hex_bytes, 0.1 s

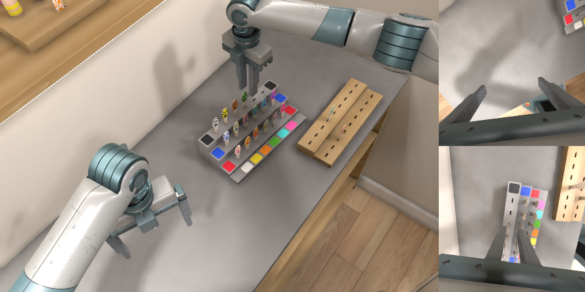R 15 785 731, 0 100 0, 71 0 -70, 28. L -190 739 293, 0 100 0, 88 0 48, 128. Base. Camera 952, -7 82 57, 100 8 0

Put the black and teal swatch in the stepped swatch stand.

8AF8DD80B8078047D7C85800800800800800800000800800800
